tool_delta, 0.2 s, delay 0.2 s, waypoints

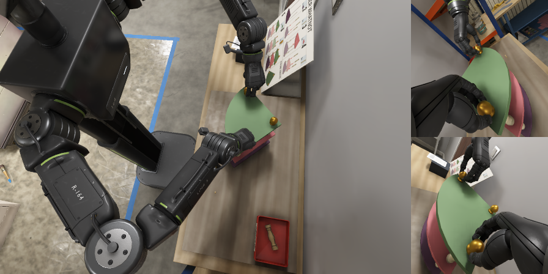R 56 677 216, -1 100 -1, 79 2 61, 19, tips 10 22 104, 20 53 105, 6 56 105, -8 34 48, -18 34 43. L 100 677 420, 0 100 2, -15 -2 99, 19, tips 14 -22 104, 20 -55 106, 5 -52 105, -8 -34 49, -18 -33 44. Base. Camera 941, -8 94 34, 100 8 0

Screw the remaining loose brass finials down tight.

R498503500498501595486t504513497i499494498m500495498r499501499l500500500 L502498500503499594485t500490498i499507498m500504498r500500500l500499499 B499500500
